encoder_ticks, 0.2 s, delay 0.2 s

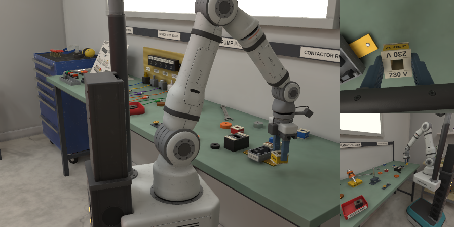R joints -4 12 129 -1 39 9, 441 24 66, 0 -1 -100, -7 -100 1, 41. Torso joints 477. Camera -245 -931 567, 28 91 -30, 96 -30 -1
2003,2180,3516,2040,2496,2145,41,477

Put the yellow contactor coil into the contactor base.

1878,2171,3484,2040,2538,2106,31,477
